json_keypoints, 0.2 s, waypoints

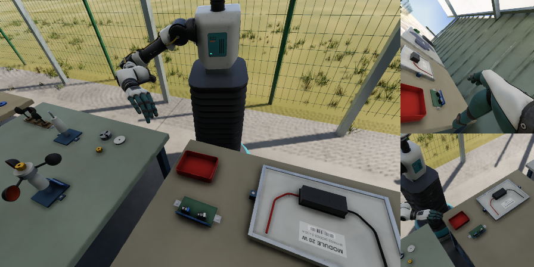R 496 -231 1034, 60 35 -72, 51 53 68, 96, tips 15 -12 123, 21 106 124, 4 106 125, -13 107 122, -28 104 102. Base. Camera 1009 32 1442, -72 -12 -68, -10 99 -7
{"arm": {"points": [424.3, -273.0, 1120.0, 466.4, -261.5, 994.1, 525.6, -200.4, 1073.0], "thumb": [15.0, -12.1, 123.1], "index": [21.1, 105.6, 124.2], "middle": [4.0, 106.3, 125.3], "ring": [-12.5, 106.7, 121.6], "little": [-28.1, 104.4, 102.2]}, "base": [0.0, 0.0, 0.000]}

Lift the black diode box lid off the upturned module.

{"arm": {"points": [424.2, -273.1, 1120.8, 466.4, -261.5, 994.9, 525.5, -200.4, 1073.7], "thumb": [14.9, -12.0, 123.1]}}
